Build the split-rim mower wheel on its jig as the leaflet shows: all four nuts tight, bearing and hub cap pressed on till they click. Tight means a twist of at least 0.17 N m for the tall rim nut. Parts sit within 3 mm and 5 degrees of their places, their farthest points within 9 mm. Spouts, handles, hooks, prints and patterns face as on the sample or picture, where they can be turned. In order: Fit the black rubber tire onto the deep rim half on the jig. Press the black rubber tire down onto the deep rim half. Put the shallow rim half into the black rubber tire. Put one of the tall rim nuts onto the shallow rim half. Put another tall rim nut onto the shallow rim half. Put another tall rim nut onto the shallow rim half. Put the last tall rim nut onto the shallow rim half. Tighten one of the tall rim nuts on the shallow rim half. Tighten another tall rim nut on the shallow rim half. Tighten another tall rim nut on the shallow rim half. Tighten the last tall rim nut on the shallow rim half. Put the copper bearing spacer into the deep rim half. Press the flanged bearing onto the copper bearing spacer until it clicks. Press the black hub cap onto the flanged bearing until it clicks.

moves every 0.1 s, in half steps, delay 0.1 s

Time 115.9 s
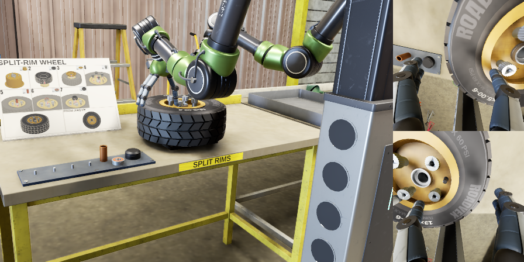C516 R512560594507600506572491569126t500425645i512574647m488574647e587526552 L472566562494600495577508563126t500570647i512426646m488426646e513533488

L503496549t500506498
L514496546t500509497
L525498535t500510496
L532502517
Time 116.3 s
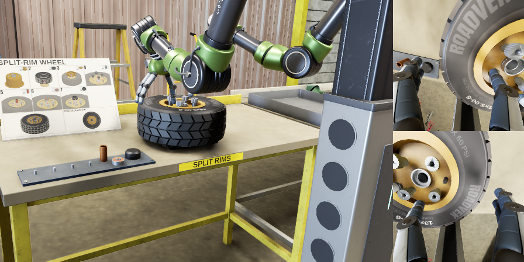C516 R512560594507600506572491569126t500425645i512574647m488574647e587526552 L471566570493600495577509563126t500572647i512426646m488426646e510531493

L533490500t500500499
L532462490t500498501
L512446496
L473456521
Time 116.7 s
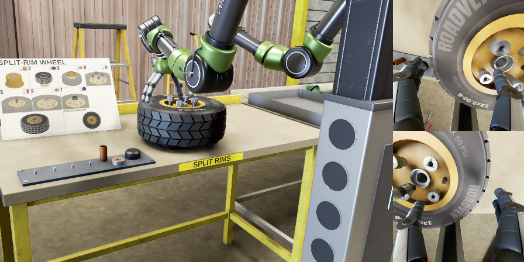C516 R512560595507600505572491569126t500425645i512574647m488574647e587526552 L476564572493600495577509563126t500576645i512426646m488426646e511531494

L452478550
L457496577
L477502578
L492502554
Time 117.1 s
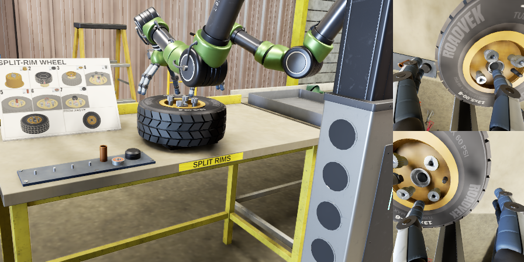C516 R512560595507600506572491569126t500425645i512574647m488574647e587526552 L471559578493600495577508563126t500575646i512426646m488426646e506527500

L501498524
hold
hold
hold
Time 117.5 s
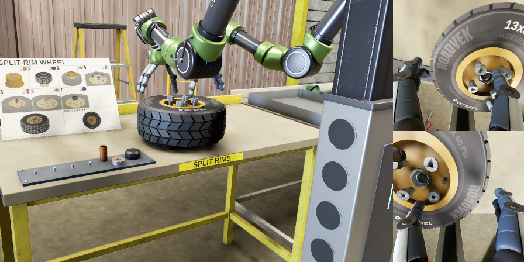C516 R512560595507600506572491569126t500425645i512574647m488574647e587526552 L469560585493600495577509563126t500575646i512426646m488426646e504524505

hold
hold
R500500500
R497500501 L503500499
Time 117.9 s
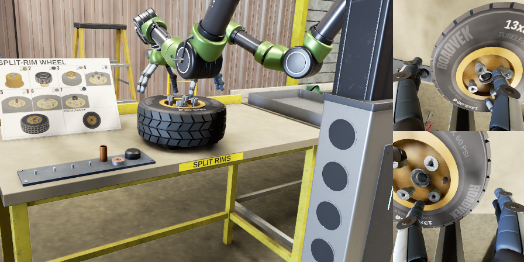C516 R512560595507600506572491569126t500425645i512574647m488574647e587526552 L470560585493600495577508563126t500575646i512426646m488426646e504524505

L503500499
R498498499
hold
hold
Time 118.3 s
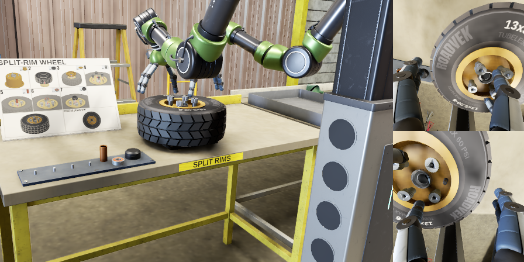C516 R511560595507600506572491569126t500425645i512574647m488574647e586526552 L470560585493600495577508563126t500575646i512426646m488426646e505524505

R501500498
hold
R504504498 L501502498
R508522495 L494522501
R513538499 L491538499
R515536514 L488536485
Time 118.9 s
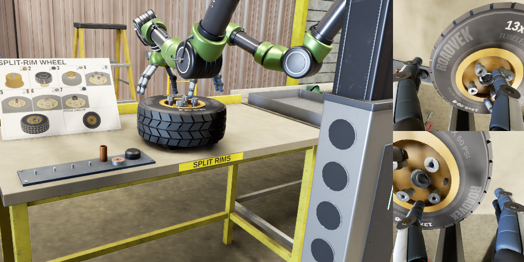C516 R512562595507600506572491569126t500425645i512574647m488574647e587526552 L469562585493600495577508563126t500575646i512426646m488426646e504524505

R511522531 L491522469
R505506541 L496506457
R501500540 L500500455
R503496540t500508504 L499498457t500493503
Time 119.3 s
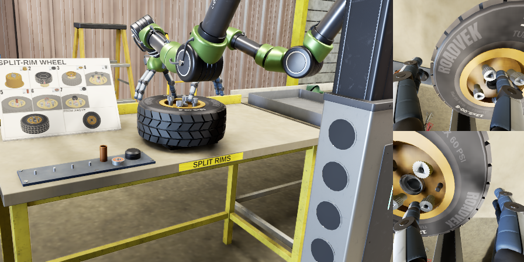C516 R513565599506600505572492569126t500417642i512574647m488574647e587526553 L468565581493600495577508563126t500583642i512426646m488426646e505525503

R510494532t500511505 L493494462t500488505
R521496520t500513506 L483494475t500485506
R526496507t500512505 L472496488t500484507
R529498492 L465496504t500484507
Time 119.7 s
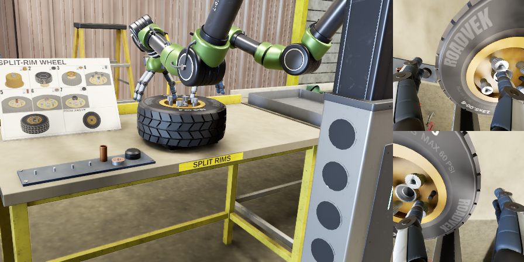C516 R514565604506600505573492568126t500426646i512574647m488574647e586524556 L468565576494600495578508562126t500580643i512426646m488426646e506527499

R528500482 L464498520t500488505
R521502473t500500499 L471498536
R517502466t500497499 L486500538t500501500
R505498461t500495498 L503496537t500507498
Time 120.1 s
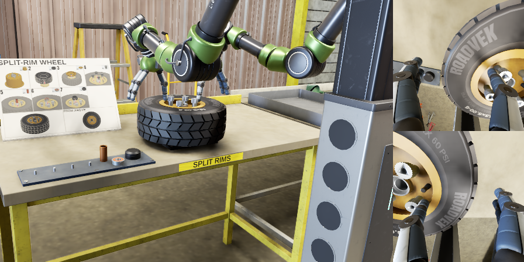C516 R518565602507600506573491568124t500433648i512574647m488574647e590526554 L462565579494600495578508562124t500566649i512426646m488426646e503525502

R495498459t500492498 L516496531t500508497
R481500467t500489496 L526500519
R471502479t500486495 L530504505t500506497
R466504502t500485494 L526506488t500505498
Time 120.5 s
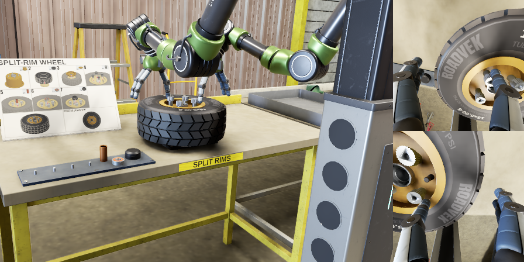C516 R518565596507600505572491569123t500434649i512574647m488574647e591528551 L464565584493600495577509563126t500573646i512426646m488426646e502523505

R467502522t500485494 L520506475
R473498540t500489495 L513504464t500501500
R483496546 L508502458t500497501
R496494540t500504502 L503498457t500493503
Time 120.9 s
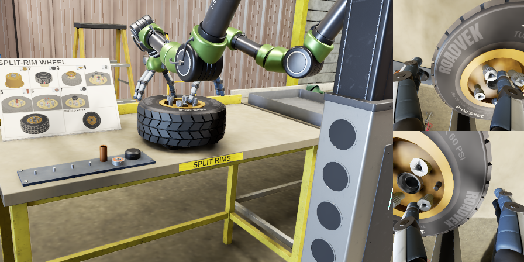C516 R513566599507600505571492570126t500414640i512574647m488574647e588526553 L467565581493600495577508564126t500584641i512426646m488426646e505525503

R507492530t500507504 L496494462t500488505
R517492518t500509504 L485494472t500485507
R526496507t500510505 L472496485t500484507
R529498495t500511504 L464498501t500483508
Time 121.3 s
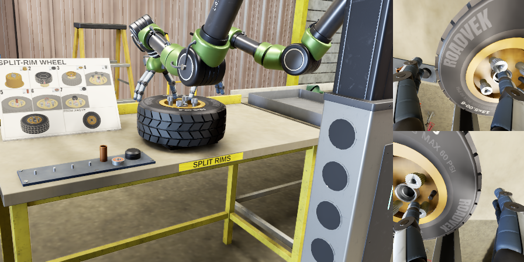C516 R514565604506600506573492568126t500418642i512574647m488574647e586524556 L468565576494600495578508562126t500584641i512426646m488426646e506527499

R533502481t500509503 L462498519t500483507
R528504466 L469498535t500489504
R518506459 L482502541t500497501
R504500460t500496499 L501500536t500506498
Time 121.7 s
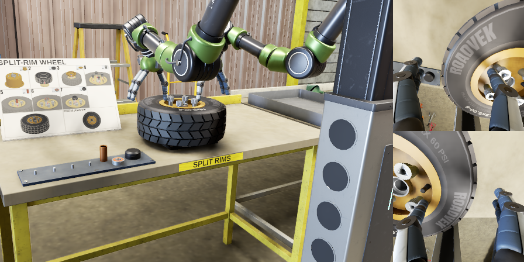C516 R518565602506600506573492568125t500432647i512574647m488574647e590527554 L462565579494600495578508562123t500566649i512426646m488426646e503525502

R492498460t500493499 L516498531t500509497
R481500467t500490497 L526498519
R471502479t500486495 L529502506t500507497
R466504502t500484494 L526506488t500506497
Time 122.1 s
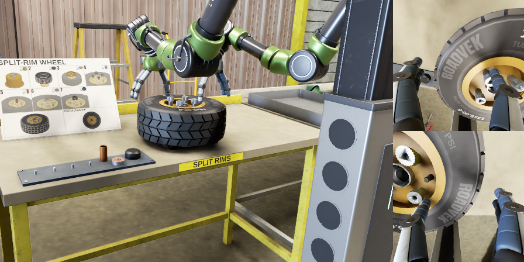C516 R518565596507600505572491569122t500435649i512574647m488574647e591528551 L464565584493600495577509563126t500572647i512426646m488426646e502523505

R466504524t500485494 L520508472t500505498
R473500540t500491496 L514504462
R487498544 L508500458
R500494538t500504502 L503498457t500493504
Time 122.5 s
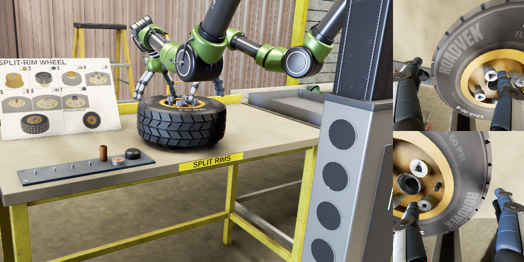C516 R513566599507600505571492570126t500415641i512574647m488574647e588526553 L467566581493600495577508564126t500584641i512426646m488426646e505525503

R509492531t500507504 L496494462t500489506
R517492518t500510505 L485494472t500486507
R524494508t500511505 L473496486t500484507
R530498493t500511505 L466498502t500482507
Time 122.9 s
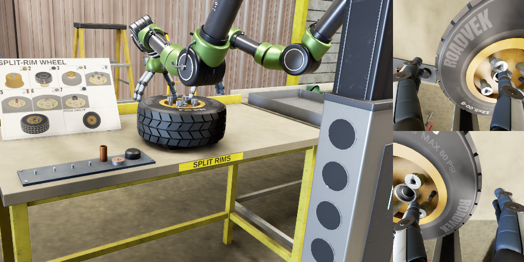C516 R514565604506600506573492568126t500418642i512574647m488574647e586524556 L468565576494600495578508562126t500585641i512426646m488426646e506527499

R533502481t500509504 L462500516t500481508
R527504468t500505502 L465504530t500481507
R517504461 L483510532t500486505
R501500461t500498499 L496512533
